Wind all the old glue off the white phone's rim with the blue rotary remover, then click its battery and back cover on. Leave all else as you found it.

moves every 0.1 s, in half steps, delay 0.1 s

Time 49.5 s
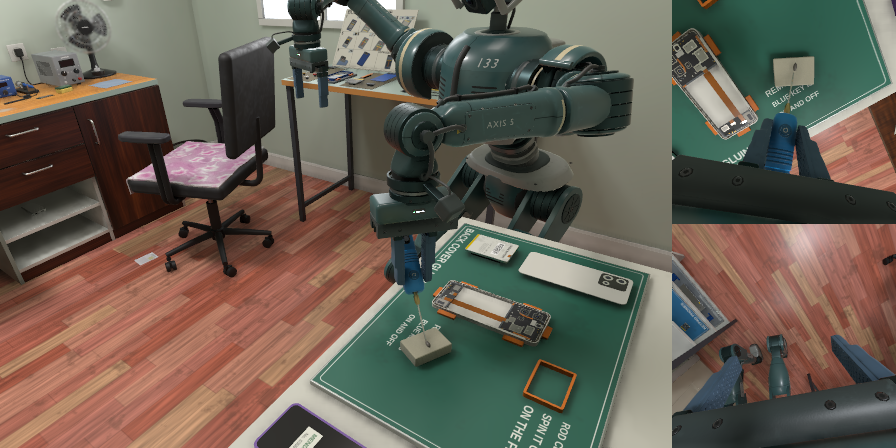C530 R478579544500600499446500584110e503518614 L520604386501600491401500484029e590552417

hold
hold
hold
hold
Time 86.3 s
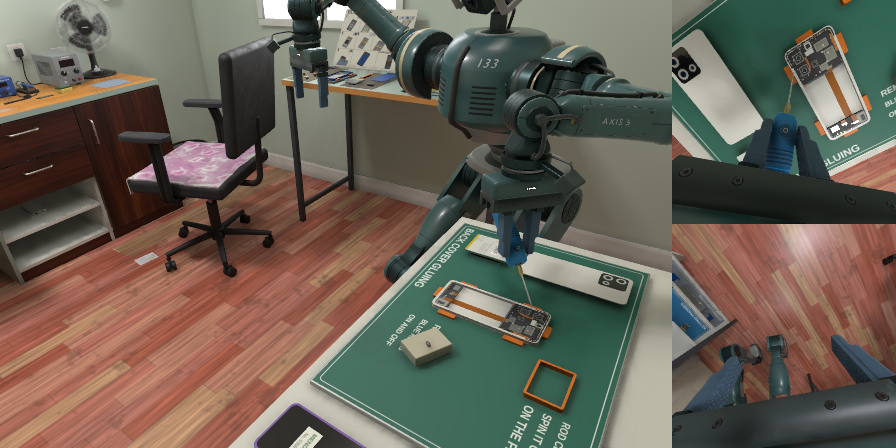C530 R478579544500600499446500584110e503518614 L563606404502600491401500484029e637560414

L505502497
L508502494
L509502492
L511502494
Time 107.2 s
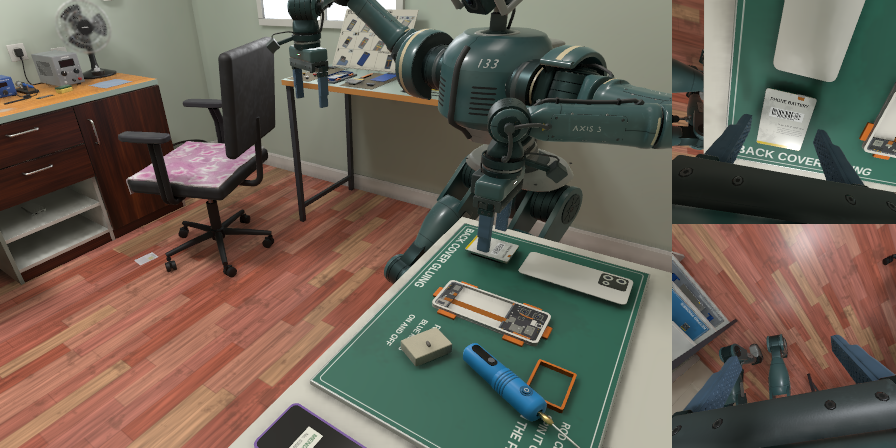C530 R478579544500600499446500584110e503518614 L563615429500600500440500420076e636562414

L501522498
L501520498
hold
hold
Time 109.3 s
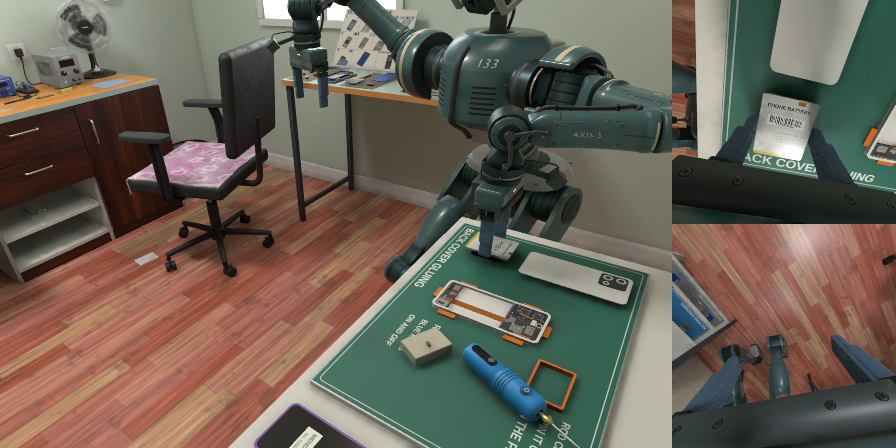C530 R478579544500600499446500584110e503518614 L562618427500600500440500420062e637563414

L480488422
L476494405
L476498400
L476500400
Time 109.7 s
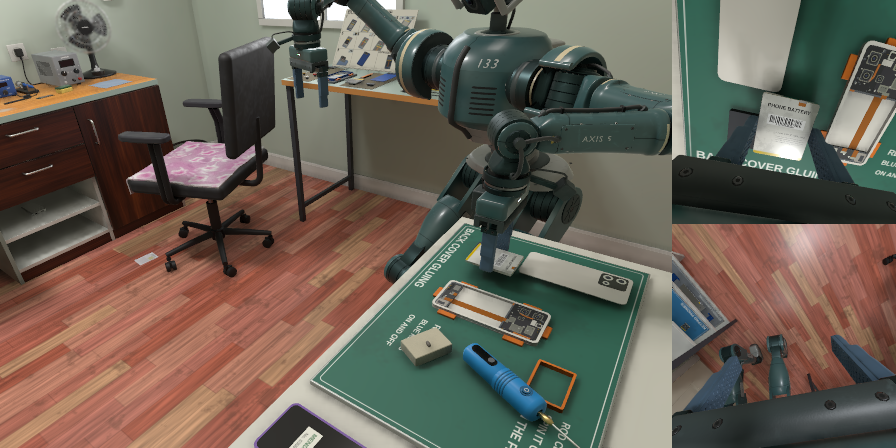C530 R478579544499600499446500584110e503518614 L558615410500600500440500420062e634562413

L476500402
L476500408498500499500
L482506429e466490497
L490512460
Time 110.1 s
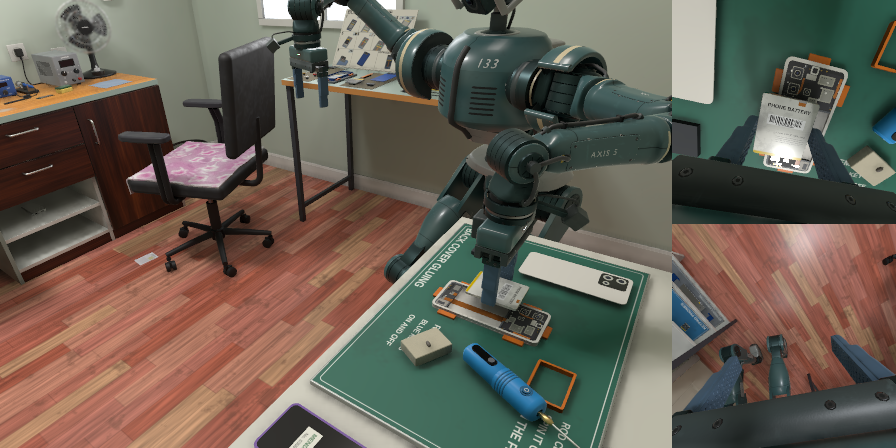C530 R478579543499600499446500584110e503518614 L553615390500600501440501420062e626561411

L494510482
hold
L500502497
L500500500
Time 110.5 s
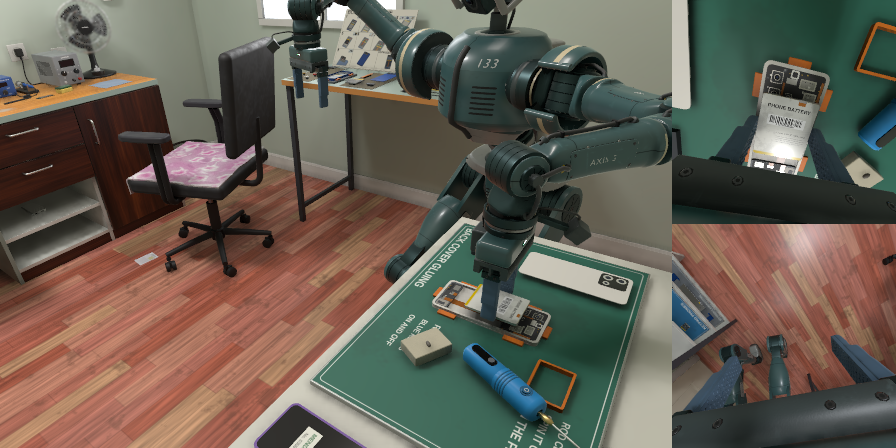C530 R478579544500600499446500584110e503518614 L552617386500600500440500420062e623561411

hold
L497500503
L491502508
L480506514
L473508519
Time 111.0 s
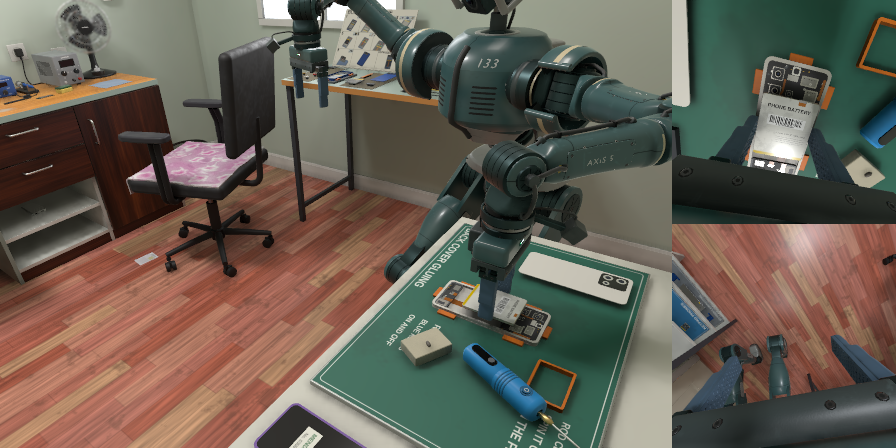C530 R478579544500600499446500584110e503518614 L551618387500600500440500420062e622561411

L477510517
L491512508
L499510502500500500507
hold
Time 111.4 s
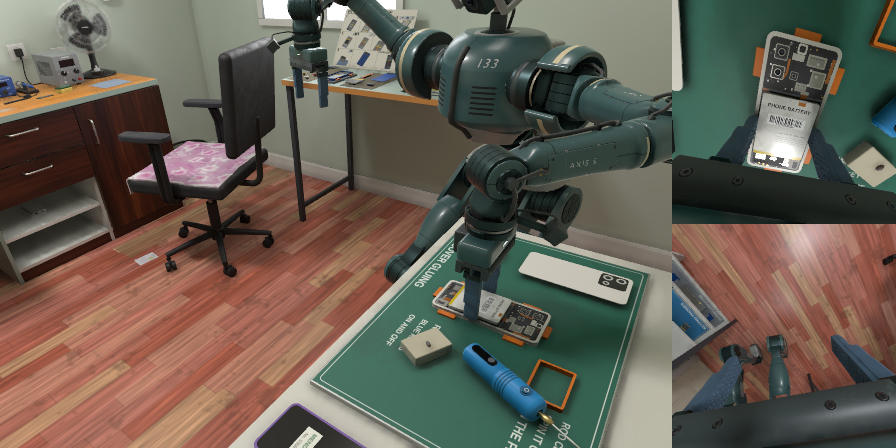C530 R478579544500600499446500584110e503518614 L547620390501600500440500420063e619561411

hold
hold
L500498500
L500492500
L498490499
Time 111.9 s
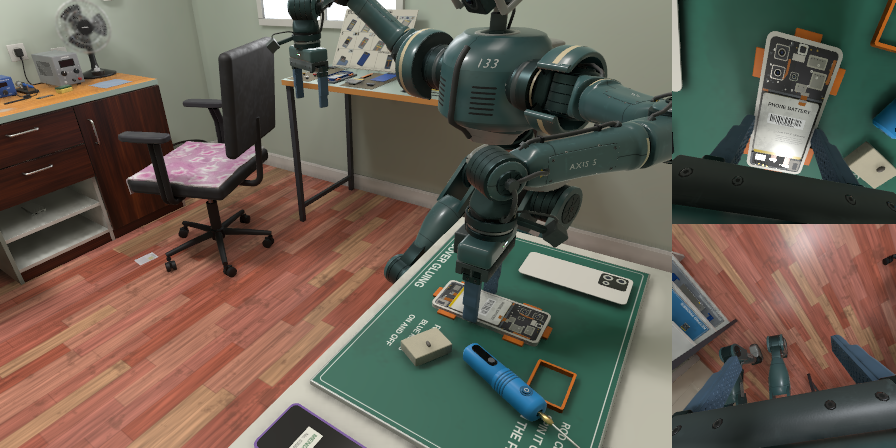C530 R478579544500600499446500584110e503518614 L547620390500600500440500420069e619561411

L498492499
L500498500500500500497
hold
L500502500500500500497
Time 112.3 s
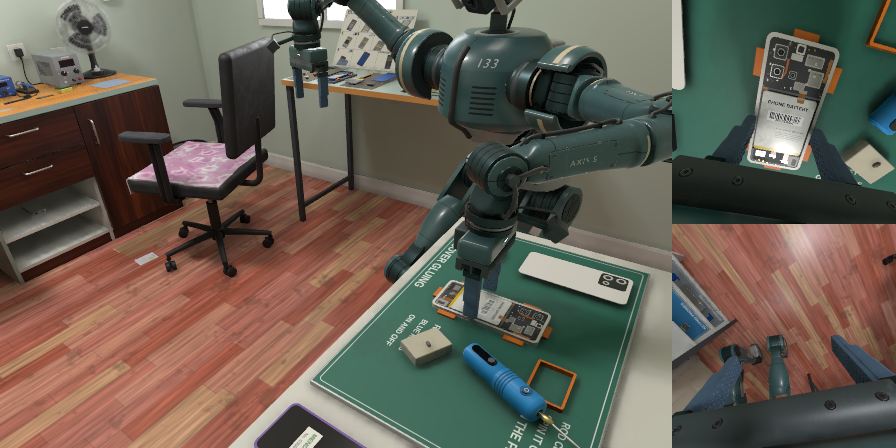C530 R478579544500600499446500584110e503518614 L547619390500600500440500420066e619561411

hold
L500500500500500500497
hold
L500500500500500500497
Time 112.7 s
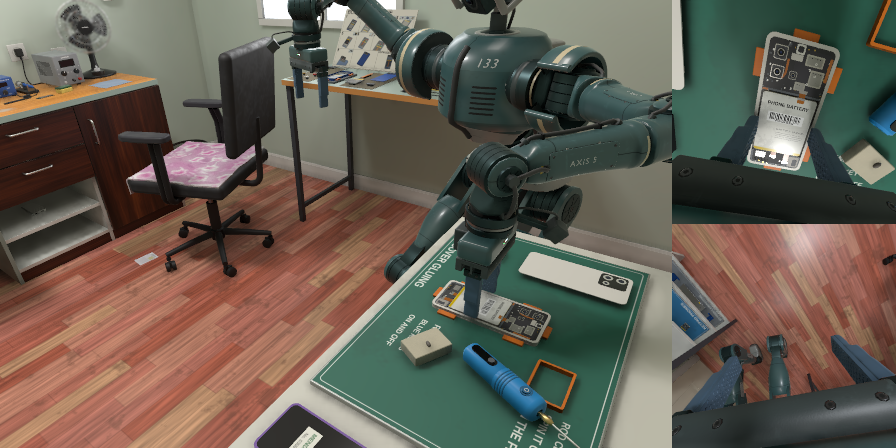C530 R478579544500600499446500584110e503518614 L547619390500600500440500420061e619561411

hold
L500500500500500500497
hold
L500500500500500500497
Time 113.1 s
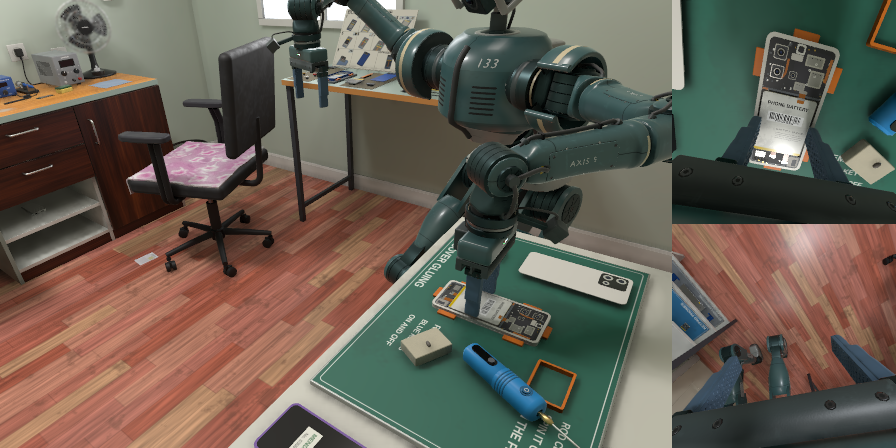C530 R478579544500600499446500584110e503518614 L547619390500600500440500420055e619561411

hold
L500500500500500500497
hold
L500500500500500500497
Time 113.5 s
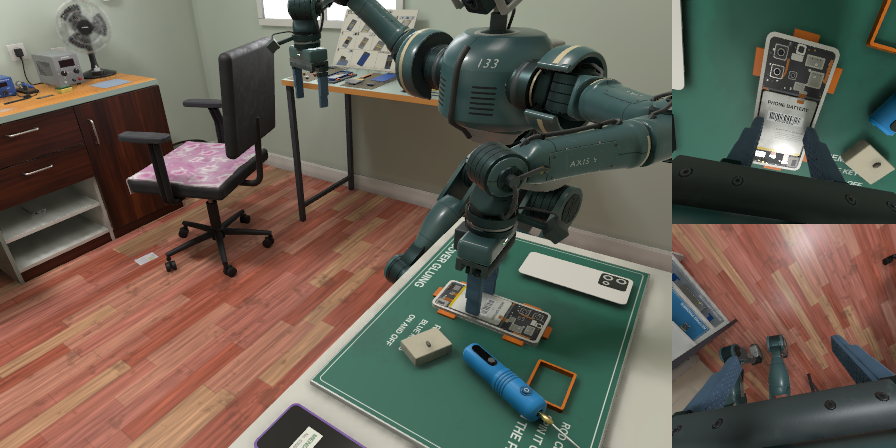C530 R478579544500600499446500584110e503518614 L547619390500600500440500420049e619561411

hold
L500500500500500500497
hold
L500500500500500500497
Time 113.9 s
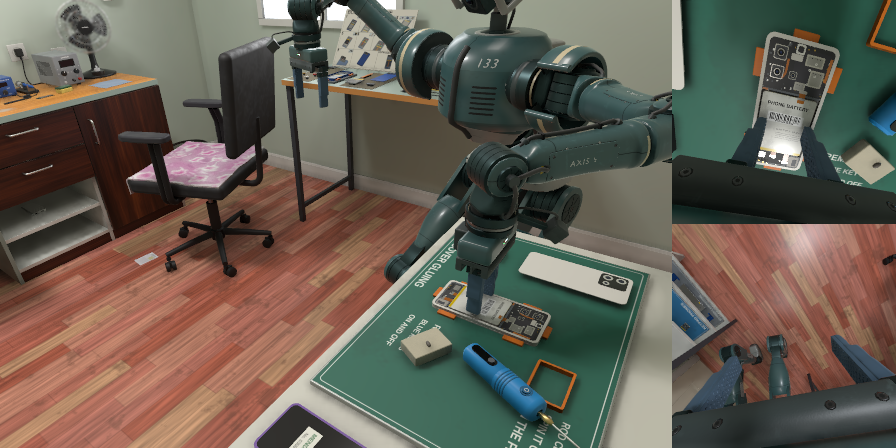C530 R478579544500600499446500584110e503518614 L547619390500600500440500420043e619561411

hold
L500500500500500500497
L500504500
L500508500
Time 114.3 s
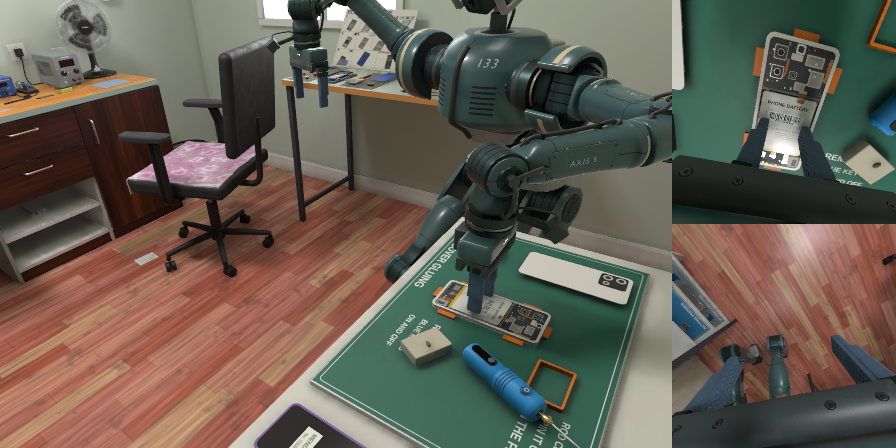C530 R478579544500600499446500584110e503518614 L547619390500600500440500420037e619561411

L500512500
L500512500
L500512500
L500516500
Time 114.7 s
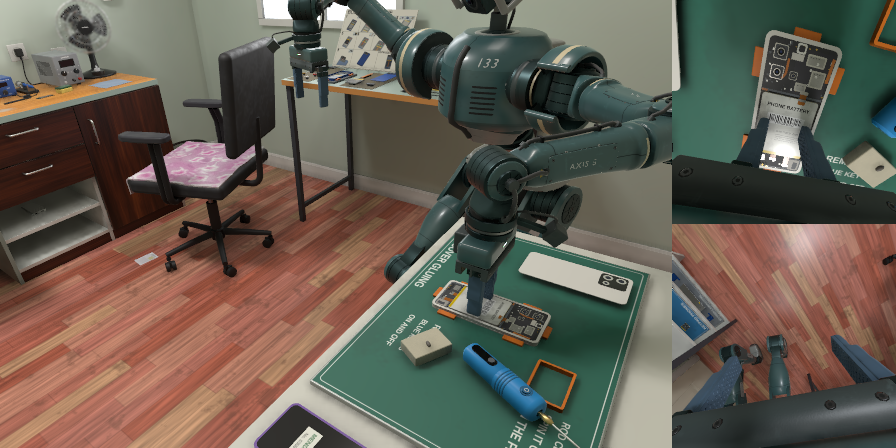C530 R478579544499600499446500584110e503518614 L547620390500600500440500420037e619562411

L502520501
L502524501
L498502499
L500502500
hold
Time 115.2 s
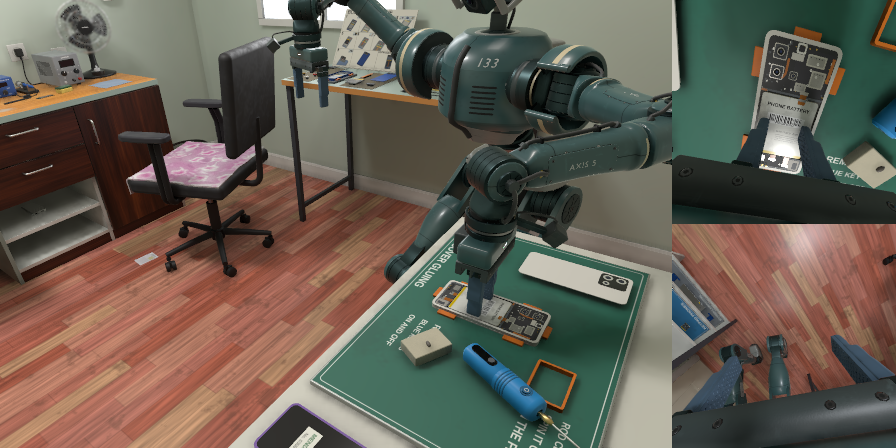C530 R478579544499600499446500584110e503518614 L547620390501600500440500420037e618562411

hold
hold
hold
L502488501
L502474501
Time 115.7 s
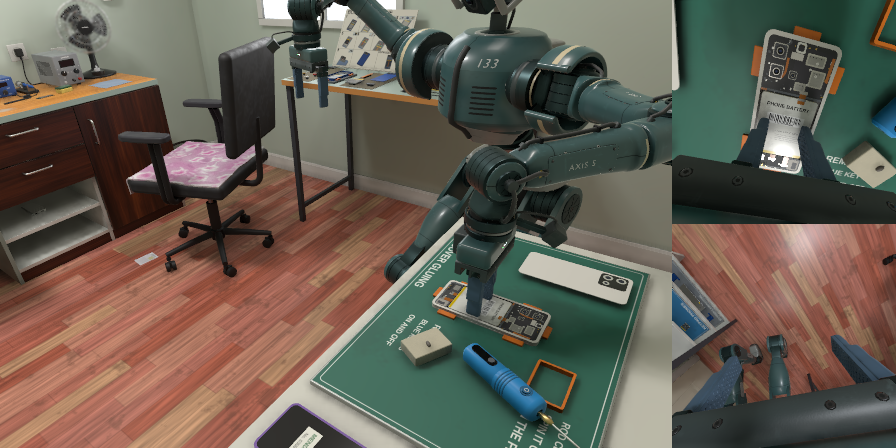C530 R478579544500600499446500584110e503518614 L547620390500600500440500420037e619562411

L500472500
L500480500
L500490500
L500496500
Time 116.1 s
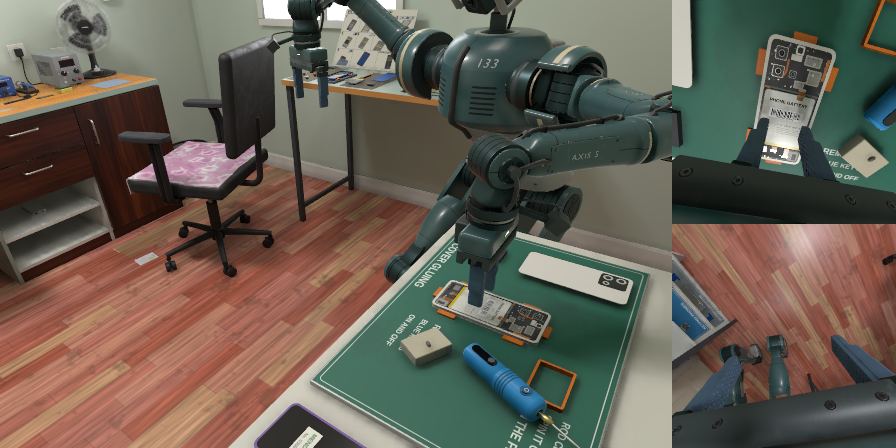C530 R478579544500600499446500584110e503518614 L547616390500600500440500420037e619561411

hold
hold
L510500504500500500540
L528500508500500500540
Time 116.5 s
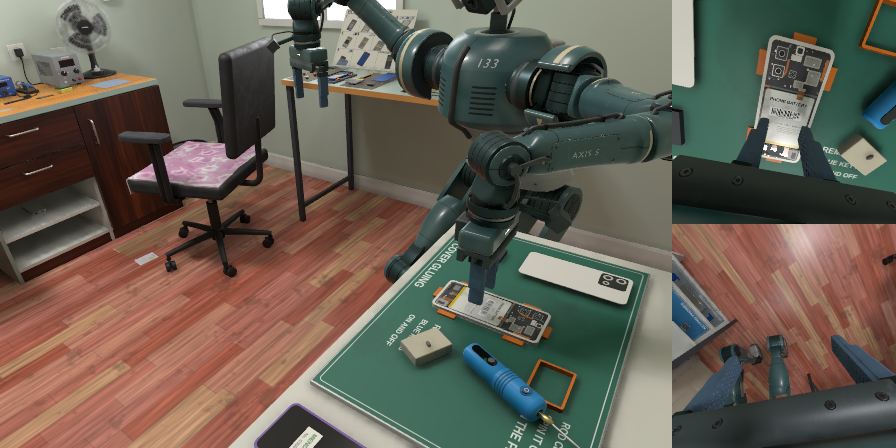C530 R478579544500600499446500584110e503518614 L547615390500600500440500420037e619560411

L552498516500500500540
L574496524500500500540
L590496530500500500534
L597496531
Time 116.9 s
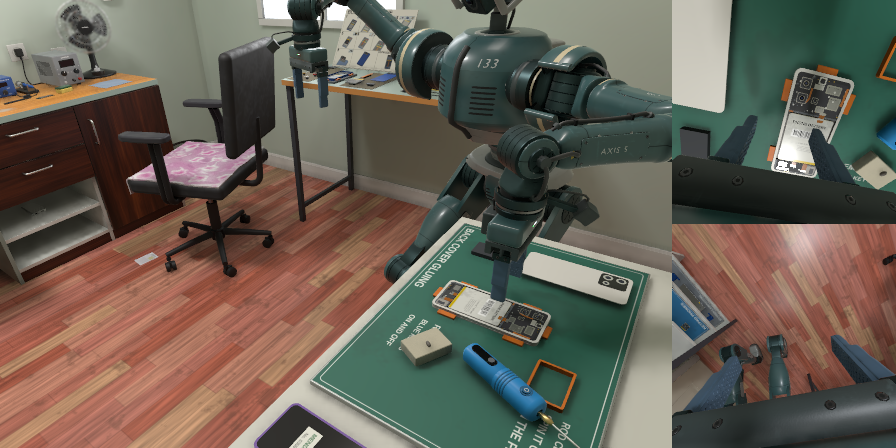C530 R478579544500600499446500584110e503518614 L560615394500600499440500420068e630562412

L599496533
L599498533
L593498530
L581500528
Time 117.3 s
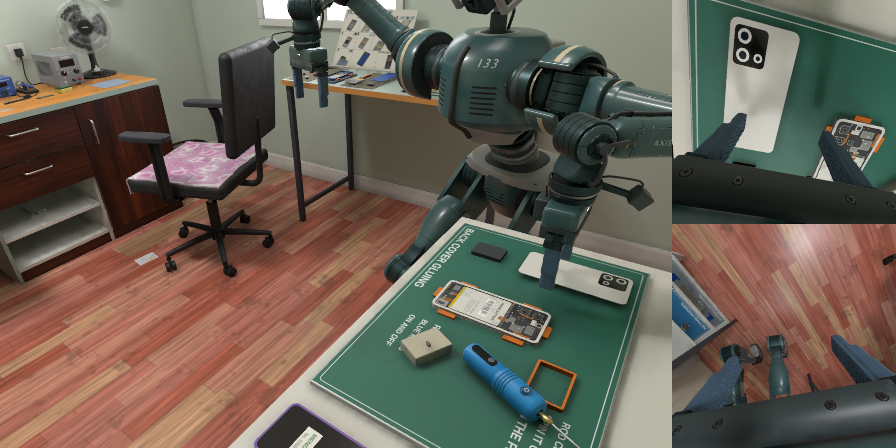C530 R478579544500600499446500584110e503518614 L581614401500600499440499420089e652566419

L554508517
L525516508
L507514504
hold
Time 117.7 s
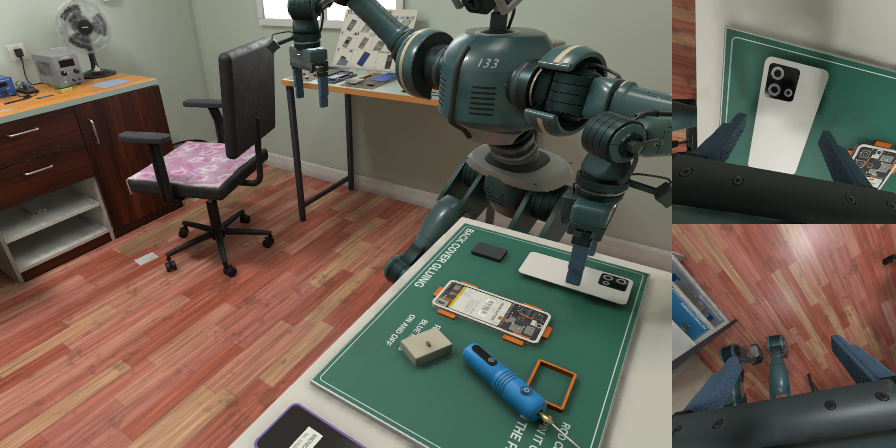C530 R478579544500600499446500584110e503518614 L591616404500600500440500420089e663569426

hold
hold
L498510499
L496518499
L494522500
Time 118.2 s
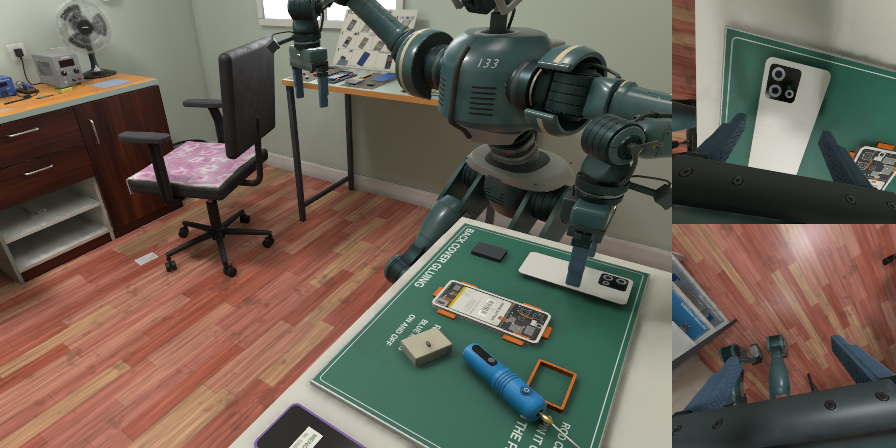C530 R478579544500600499446500584110e503518614 L591617404500600500440500420089e663569426

L496520502
L499512502
hold
hold
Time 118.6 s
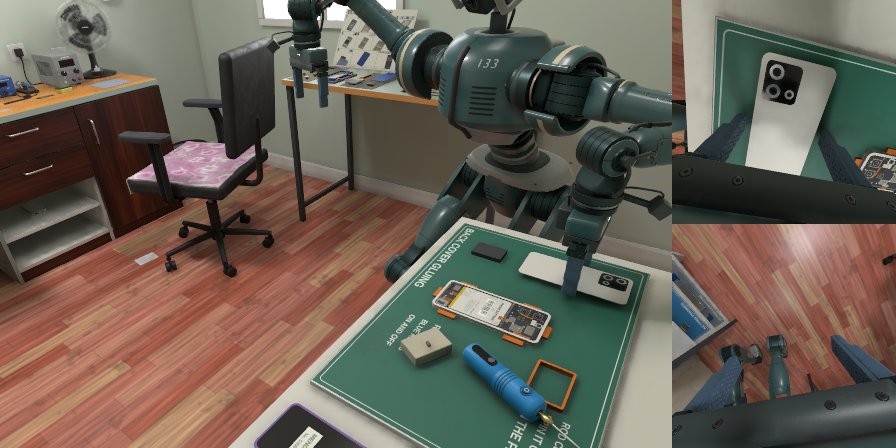C530 R478579544500600499446500584110e503518614 L590621405500600500440500420089e662569426

L500500500500500500497
hold
hold
L500500500500500500497
hold
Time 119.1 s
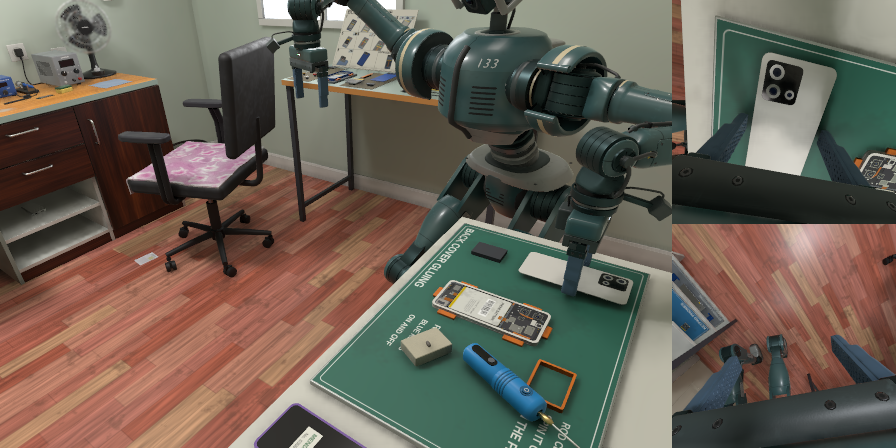C530 R478579544500600499446500584110e503518614 L590621405500600500440500420086e662569426

L500500500500500500497
hold
L500500500500500500497
hold
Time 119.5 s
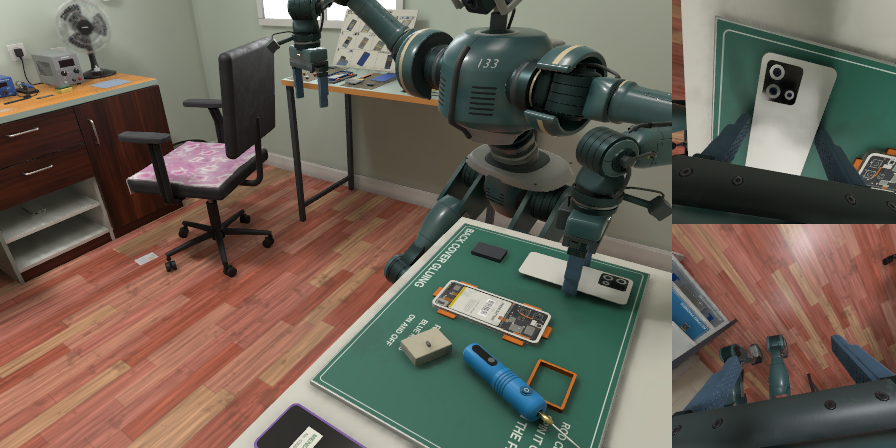C530 R478579544500600499446500584110e503518614 L590621405500600500440500420080e662569426

L500500500500500500497
hold
L500500500500500500497
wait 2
L500498500
L498488499
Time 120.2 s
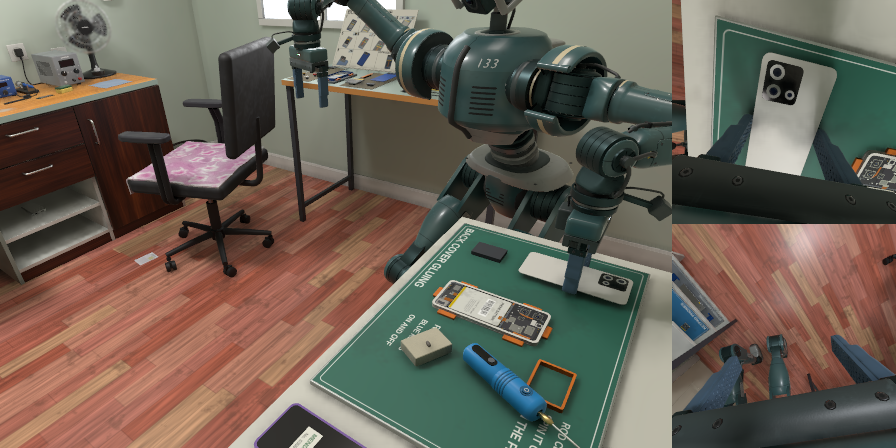C530 R478579544500600499446500584110e503518614 L590621405500600500440500420074e662569426

L493478496
L468478485
L439484473
L419492465
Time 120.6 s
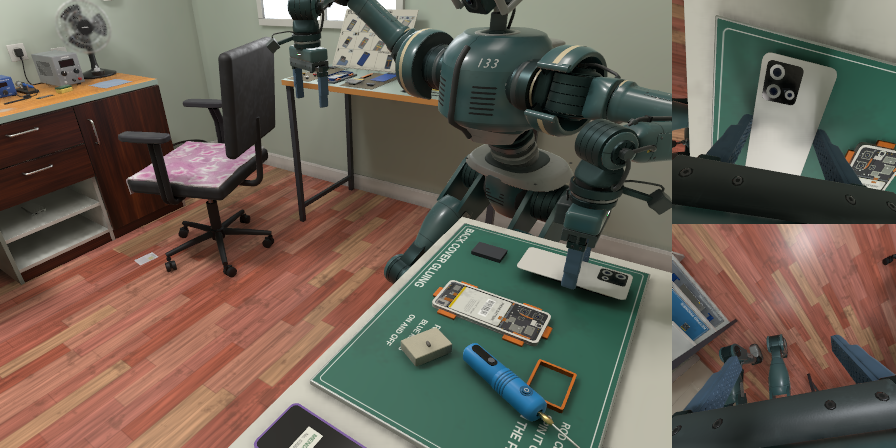C530 R478579544499600499446500584110e503518614 L587617403500600500440500420074e659568424

Re500500500 L409498461e413476457
L406500459
L406498456
L412502461
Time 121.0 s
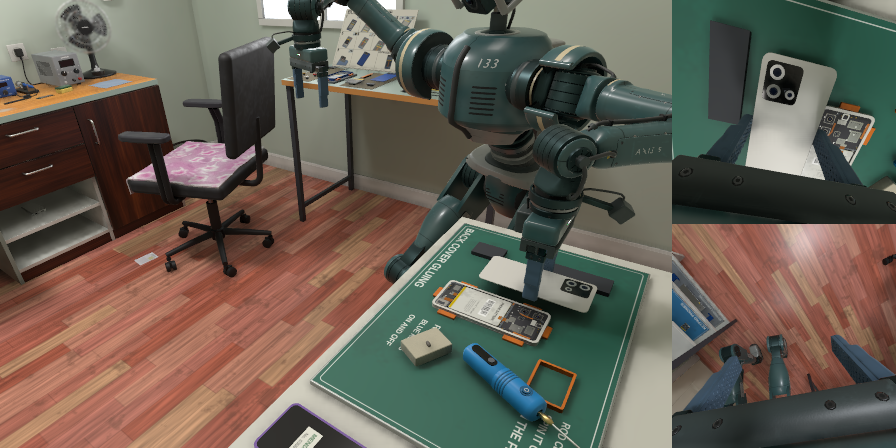C530 R478579544499600499446500584110e503518614 L568616395501600500440500420074e641564415

L423502467
L446504477
L471506485
L490504494
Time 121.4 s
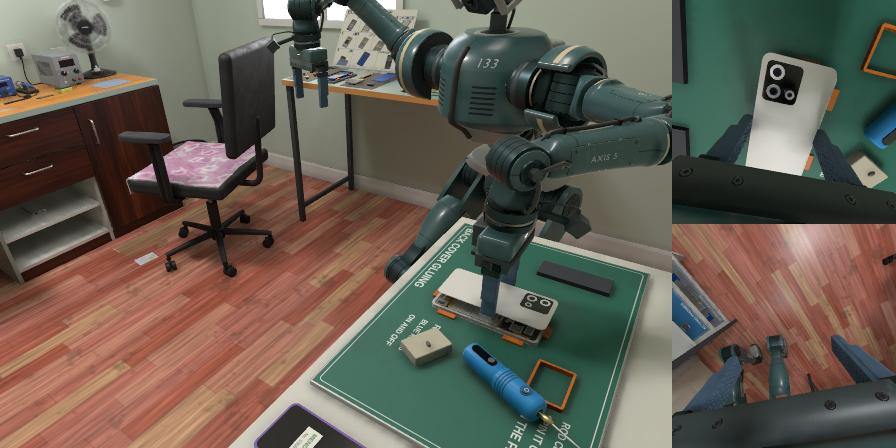C530 R478579544499600499446500584110e503518614 L552616388501600500440501420074e623561411

L497502497
hold
hold
L502508501
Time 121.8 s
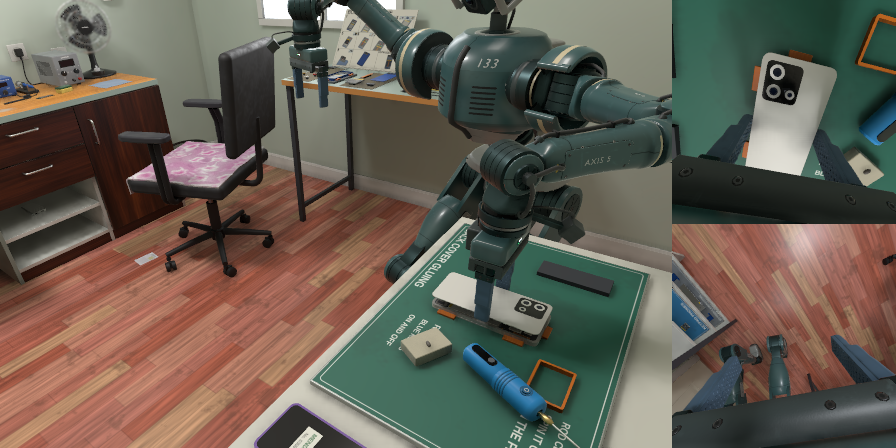C530 R478579544500600499446500584110e503518614 L550617387500600500440500420074e622562411

L502514501
L500516500
L500512500500500500508
hold
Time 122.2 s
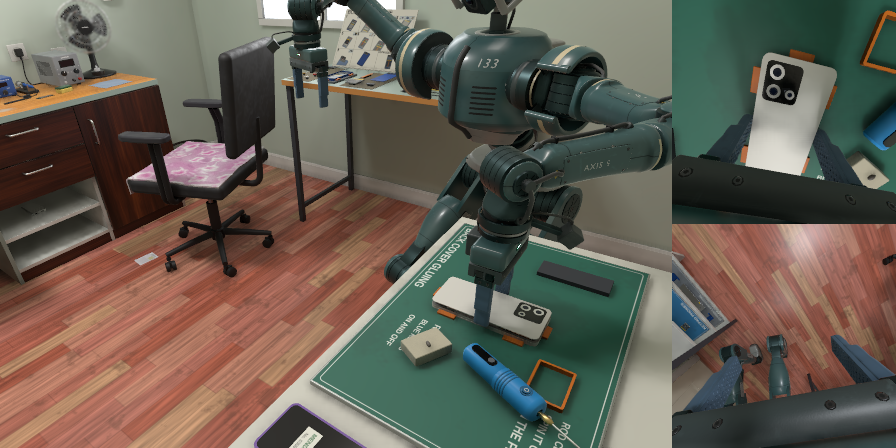C530 R478579544500600499446500584110e503518614 L550620387500600500440500420075e622562411

L500502500
Le502492501
hold
L499494502
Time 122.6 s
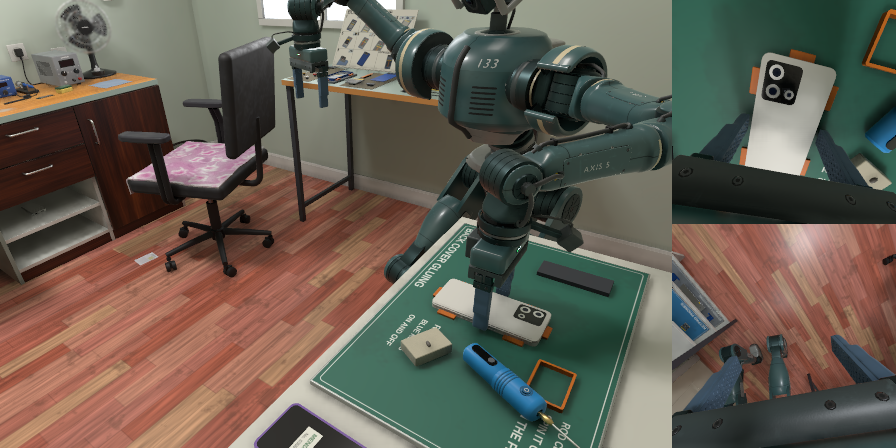C530 R478579544500600499446500584110e503518614 L551620387500600500440500420082e622562411

L500490500
L499490502
L499492502500500500497
L496496502
